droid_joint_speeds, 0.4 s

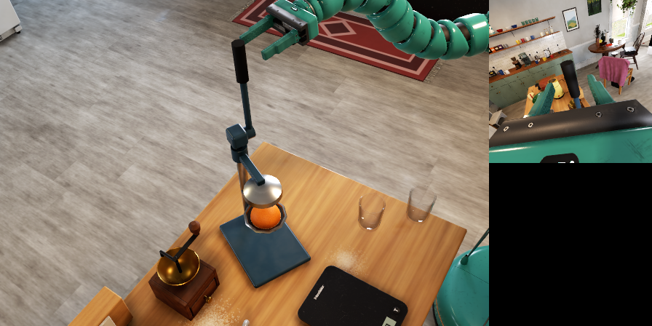R joints 42 29 -24 14 23 -21 -15, 904 -142 563, 88 45 -13, 45 -89 -2, 63. Torso joints 767. Camera 1017 683 1142, -5 -66 -75, -98 17 -9

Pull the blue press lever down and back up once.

[0.00, 0.01, 0.01, -0.01, 0.05, 0.01, -0.01, 0.42, 0.000]
